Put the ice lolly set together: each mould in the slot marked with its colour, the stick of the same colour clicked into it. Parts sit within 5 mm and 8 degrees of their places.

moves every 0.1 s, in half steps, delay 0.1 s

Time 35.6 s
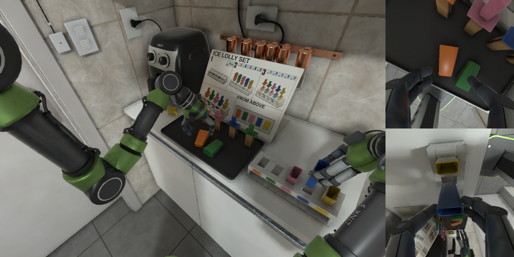C541 R580605319469590530431501428041t500471645i512529647m488530646e521593245 L501622381509599513594496467066t500542645i512459647m488459647e430605320

L496520504504504504500
hold
L500504500
hold
hold
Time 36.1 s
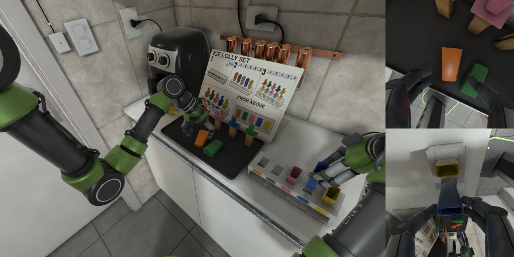C541 R580606319470591529430500428041t500471645i512529647m488530646e521593245 L500626382506599516593500464066t500542645i512459647m488459647e430605319

R497498497
hold
L499502499t500496500i500504500m500504500
R499504499499500501500 L499522501t500495500i500505500m500505500
R500510497497500500500 L501544504t500495500i500505500m500505500
R501524499 L501554504t500495500i500505500m500505500
R500538497 L501550504t500495500i500505500m500505500
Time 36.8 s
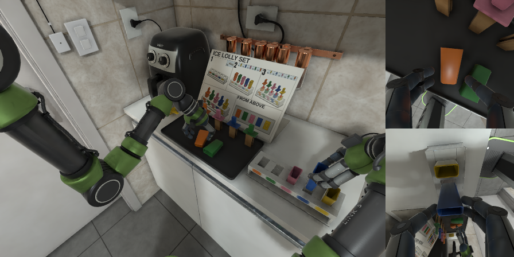C541 R580607319470591529430500428041t500471645i512529647m488530646e521593245 L500630383506599516593500464056t500537645i512464647m488464647e429605318

R499552499 L500534503t500495500i500505500m500505500
R497558497 L500518503t500495500i500505500m500505500
R499554499 L500508500t500495500i500505500m500505500
R499548499t500509498i500492497 Lt500495500i500506500m500505500
R499536499 Lt500495500i500506500m500505500
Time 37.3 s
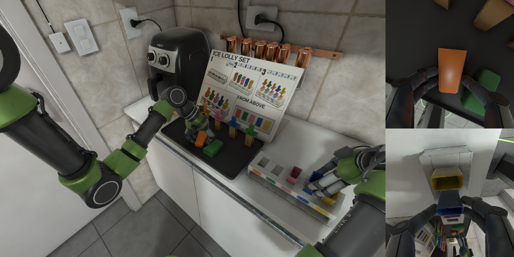C541 R580617319470591528430499428041t500471645i512529647m488530646e518595243 L501636384506599516593500464042t500530646i512471647m488470647e428605317

R499524499 Lt500495500i500506500m500505500
R499512499 Lt500500499i500501500m500505500
Lt500501500i500500499m500505500
Lt500497499i500504499m500501500
Lt500492498i500506498m500503499
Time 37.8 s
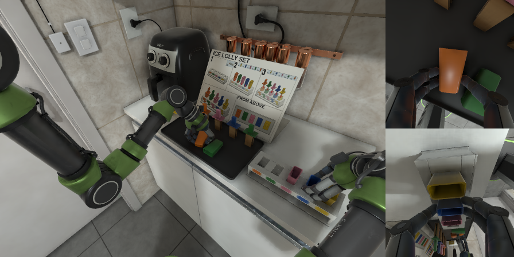C541 R580621319470591529430500428041t500471645i512529646m488530646e517596242 L501636384506599516593501464038t500529646i512473647m488474647e428605317

Lt500488497i500509498m500505498
Lt500488497i500509498m500507498
R499498499 Li500510498
Lt500490498
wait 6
R499500499t500506499i500494499m500494499 L499478499
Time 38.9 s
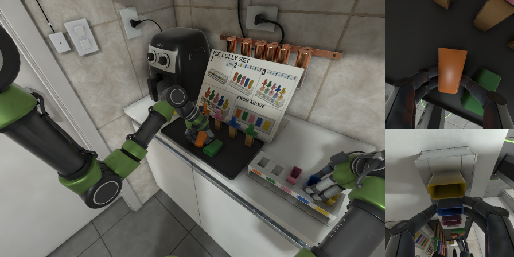C541 R580621319470591528430499428041t500471645i512529646m488530646e517596242 L501636384506599516593500464035t500526645i512473647m488474646e428605317

R499502499t500502500i500498500m500498500 L500454497500502497500
R500500497t500499500i500501500m500501500 L506428486503512492500
R500496497t500498500i500502500m500502500 L514420471504526483500
R502478496t500497500i500503500m500503500 L528436453509542471500
R503456494t500495500i500504500m500504500 L538458438515556460500
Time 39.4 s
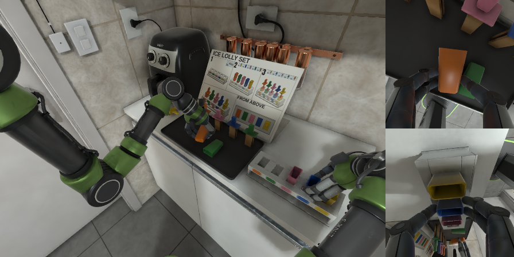C541 R580621319470591528430499428045t500469645i512531646m488532646e517596242 L503625381513598516590496456035t500526645i512473647m488474646e429605318

R506424495500498503500t500488500i500511500m500511500 L545474427518562451500
R503404500498494507500 L548476424520564444500
R484420528497478524500 L551474422520564442500
R463450560496462544500 L552472423521562440500
R442482582497450557500 L553470422521560437500
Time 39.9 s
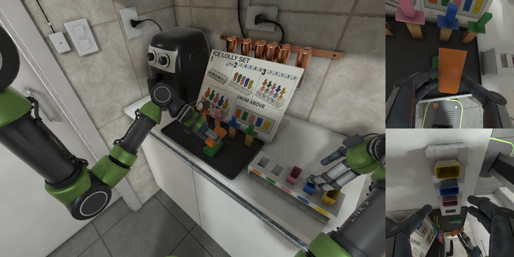C541 R580607321462589526435494424067t500457645i512541646m488542647e523592246 L513619366553584514557478421035t500526645i512473647m488474646e423606311

R430494590498446564500 L551470422520558436500
R419494589501448564500 L543470423519552437500
R414488586504450564500 L533470427516544440500
R413478579510456561500 L523474442511534452500
R414472572511464560500 L515480460507524464500
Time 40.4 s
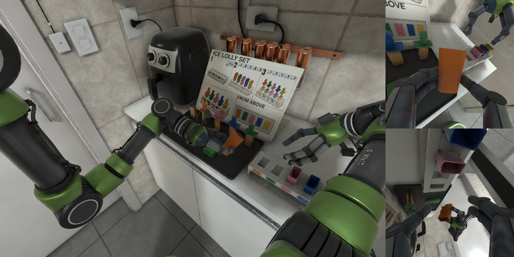C541 R564604339422562503475473407068t500457645i512542646m488543646e537575263 L524612351585552498513475404035t500526645i512473647m488474646e418605305

R415470561511474554500 L508488476
R415472550510482547500 L504494486501508489500
R429482529507490534500
R446492511503496521500 L499498496500502497500
R467498500
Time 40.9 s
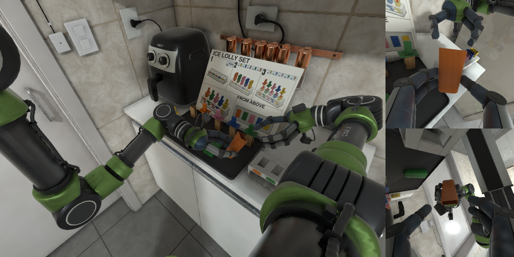C541 R548599350406533491500476403068t500457645i512542646m488543646e541559276 L525610347591541491501476403035t500526645i512473647m488474646e418605305

R480502496501500504500
L500500497
hold
hold
hold
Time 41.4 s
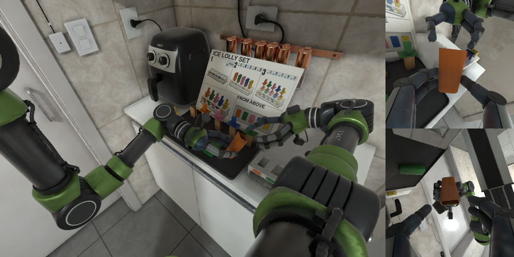C541 R544599350405530491501476403068t500457645i512542646m488543646e539561276 L525610347591541491501476403035t500526645i512473647m488474646e418605305

hold
hold
hold
R497496494
hold
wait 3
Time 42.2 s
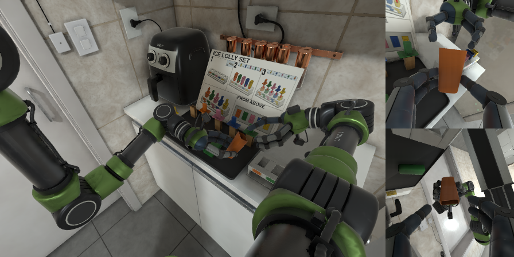C541 R544599350405530491501476403068t500457645i512542646m488543646e539562276 L525610347591541491501476403035t500526645i512473647m488474646e418605305

R476506495501502501500t500505500i500495500m500495500
R454514491503504503500
R442518490t500505500i500495500m500495500
R447514492t500505500i500495500m500495500
R462508494t500505500i500495500m500495500
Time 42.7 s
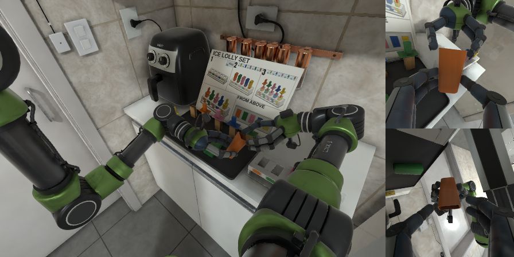C541 R538601349405529493500477403059t500462645i512537646m488538646e534570272 L525610347591541491501476403035t500526645i512473647m488474646e418605305

R478506496t500505500i500495500m500495500
R489502497t500505500i500496500m500495500
Rt500505500i500496500m500495500
Rt500505500i500496500m500495500
Rt500499500i500496500m500495500
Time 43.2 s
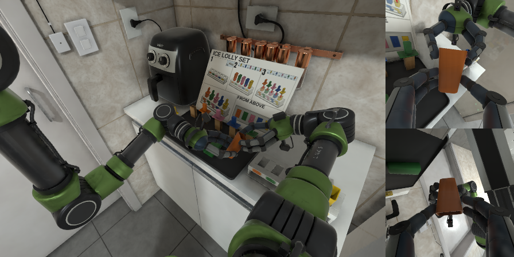C541 R534602349404529493500477403045t500469645i512531646m488531647e530574270 L525610347591541491501476403035t500526645i512473647m488474646e418605305

Ri500496500m500499500
Ri500496500
Ri500496500m500501500
Rt500504500i500499500m500497500
Rt500508499i500496499m500494499
Rt500511498i500494498m500492498
R499498499t500509498i500493498
Rt500510498i500492498m500491498
hold
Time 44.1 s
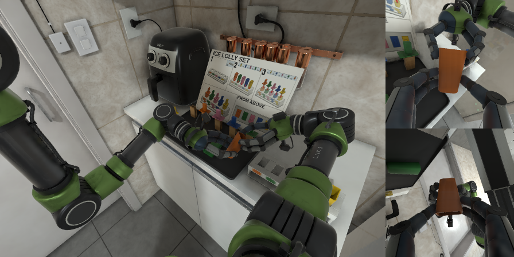C541 R534602349404529493500477403041t500469645i512527646m488528646e530574270 L525610347591541491501476403035t500526645i512473647m488474646e418605305

hold
L496498498t500495499i500505499m500504499
R501496499 L493496498t500501500i500501500m500501500
R513484502501500499500 L477488499t500502500i500498500m500498500
R525472504500504494500 L460482501503500500500t500503500i500497500m500497500
R541478501497516481500 L436474507510502502500t500503500i500496500m500496500
R550496493493530466500 L424472515521504502500t500508500i500493500m500492500
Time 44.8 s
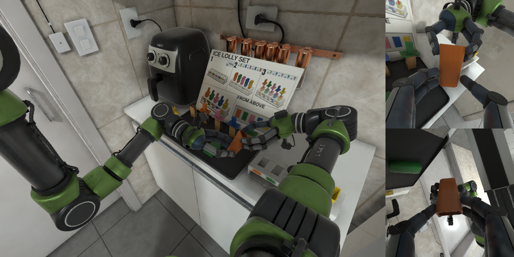C541 R536600349405529494499477403041t500469645i512527646m488528646e531573271 L523609347591541491501476403040t500528646i512471647m488472646e417605303

R552514483492544453500 L439486525541508506500t500513500i500488499m500488500
R551520478496554447500 L466506534561514507500i500490499
R545518475498558445500 L494522538575518511500
R541512477501560445500 L508530541579522512500i500498500
R535504476504558448500 L512530540580526514500
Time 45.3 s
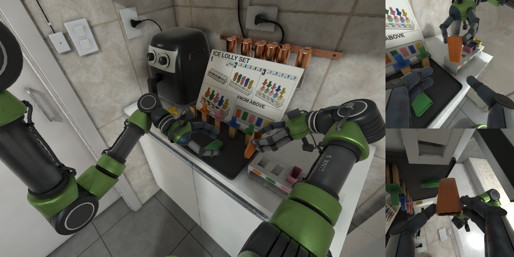C541 R547603347420557519464479409041t500469645i512527646m488528646e526584261 L513608353589546498495506400065t500541646i512459646m488460646e417605302

R528500477507552454500 L512528537580528514500
R521504481506538465500 L508524533579530515500
R513510485505524476500 L504522531577532517500
R508512490504512486500 L501522528576534518500
R503510494 L499522528574536519500
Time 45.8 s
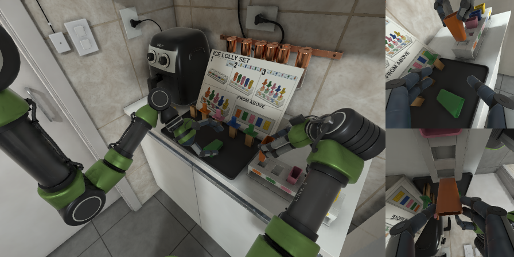C541 R554605344451576543432497426041t500469645i512527646m488528646e514595250 L515614361585552509474556422066t500542646i512459647m488460646e420605307

L497518524571540522500
L495516521570542523500
L495514518568544527500
L496512517567546529500
L498510515564548531500
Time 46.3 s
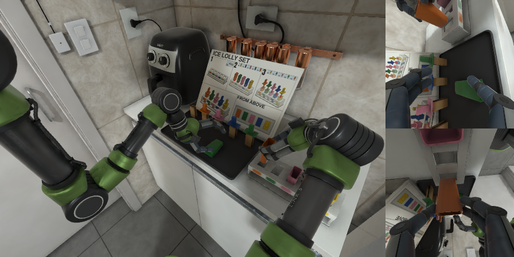C541 R554606344454577545431500428041t500469645i512527646m488528646e512596248 L515619366580558513448579469066t500542646i512459647m488460646e421606309

L498508515561548534500
L499506517558548540500
L499504514555548542500
L499502514550548549500
L499498511548546553500
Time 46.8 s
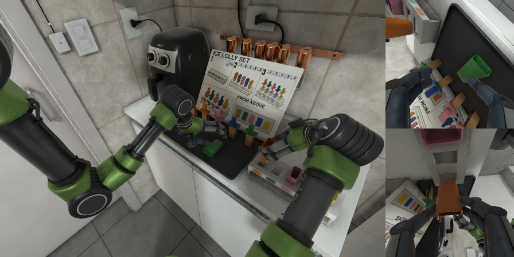C541 R554606344454577544431500428041t500469645i512527646m488528646e512596248 L514621370569571514428565524066t500542646i512459647m488459646e425606312

L499494511542542559500
L498492510539540561500
L498498507532534562500
L500508506527526559500
L501518504518516543500
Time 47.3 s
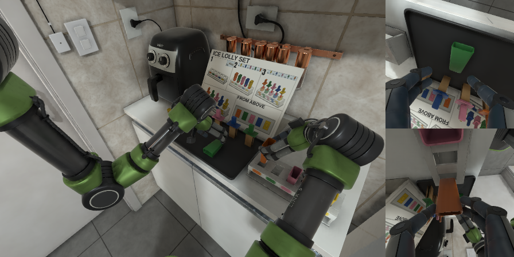C541 R554606344454577544431500428041t500469645i512527646m488528646e512596248 L514621373541589521424521561066t500542646i512459647m488459646e434605316

L503526503510508529500
L500524500
L500516500
hold
hold
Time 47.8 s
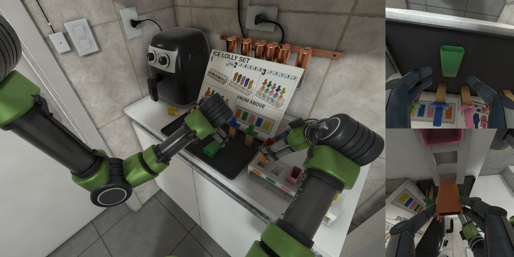C541 R554606344454577544431500428041t500469645i512527646m488528646e512596248 L514625374523594525426500567066t500542646i512459647m488459646e439604317

hold
hold
R499506499503500503500 L500522506t500495500i500505500m500505500
R499514496505500506500 L502542511
R499528496 L505554514t500495500i500505500m500505500
R500540497 L508548512t500495500i500505500m500505500
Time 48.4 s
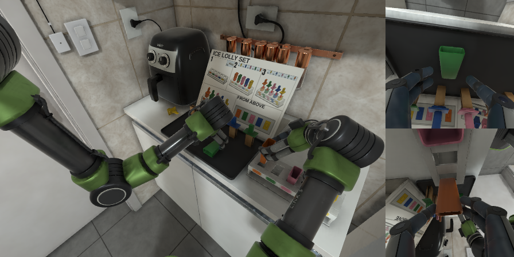C541 R554607344453576545431500428041t500469645i512527646m488528646e512596248 L514629374523594525426500567060t500539646i512462647m488462646e438604317

R499552499 L507534507t500495500i500505500m500505500
R499558499 Lt500495500i500505500m500505500
R497554497 L501508501t500495500i500505500m500505500
R497546497 Lt500495500i500505500m500505500
R499536499 Lt500495500i500505500m500505500
